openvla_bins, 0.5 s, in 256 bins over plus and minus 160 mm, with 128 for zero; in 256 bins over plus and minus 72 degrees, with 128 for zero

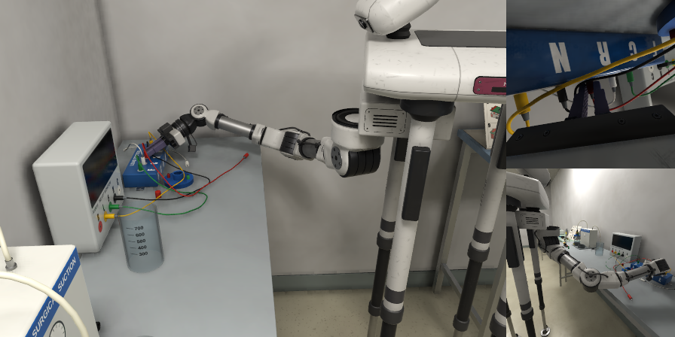R -361 -58 1507, -77 60 -24, 53 37 -77, 11. Base. Camera 688, -2 -89 -45

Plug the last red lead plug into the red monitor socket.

138 120 131 128 128 128 54 128 128 128
